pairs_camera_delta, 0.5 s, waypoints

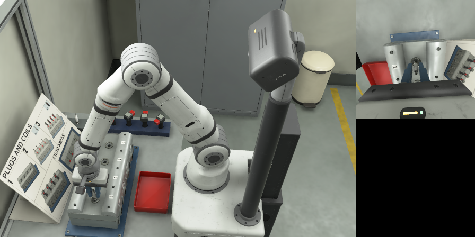R -294 264 1400, -3 70 71, -100 -6 2, 17. Base. Camera 1341, 2 -70 -71

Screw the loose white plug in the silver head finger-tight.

position x=+0 y=+0 z=+0 rotation rx=+1.6 ry=-45.8 rz=-46.6 | base forward=+0 left=+0 turn_left=+0.0
